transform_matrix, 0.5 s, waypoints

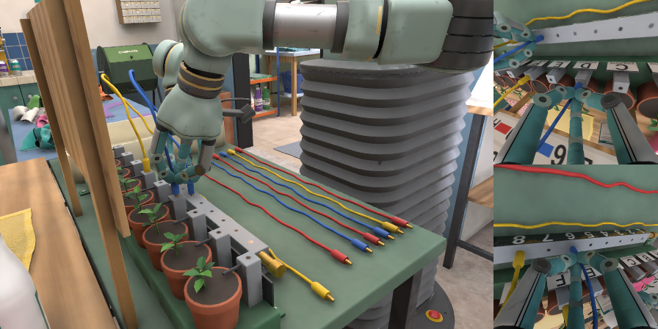R 576 -44 71, 17 38 -91, 37 83 41, 0, tips 0 -6 146, 8 5 147, -8 5 147. L 649 81 139, 18 -37 -91, -38 83 -41, 0, tips 0 6 146, 8 -4 147, -8 -4 147. Base. Camera 826 552 348, -51 -77 -38, -82 57 -5
right matrix: -0.915 0.366 0.170 0.576 0.404 0.834 0.376 -0.044 -0.004 0.413 -0.911 0.071; gripper: 0.000; thumb: 0.000 -0.006 0.146; index: 0.008 0.005 0.147; middle: -0.008 0.005 0.147
left matrix: -0.910 -0.375 0.177 0.649 -0.415 0.831 -0.370 0.081 -0.008 -0.410 -0.912 0.139; gripper: 0.000; thumb: 0.000 0.006 0.146; index: 0.008 -0.004 0.147; middle: -0.008 -0.004 0.147
base: 0.000 0.000 0.000

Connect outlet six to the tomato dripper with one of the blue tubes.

right matrix: -0.916 0.394 0.079 0.575 0.402 0.896 0.190 -0.045 0.004 0.205 -0.979 0.048; thumb: 0.000 -0.002 0.144; index: -0.001 0.000 0.143; middle: 0.002 -0.001 0.142
left matrix: -0.912 -0.401 0.090 0.650 -0.411 0.892 -0.187 0.083 -0.005 -0.208 -0.978 0.116; thumb: 0.000 0.003 0.144; index: -0.001 0.000 0.142; middle: 0.001 0.000 0.142
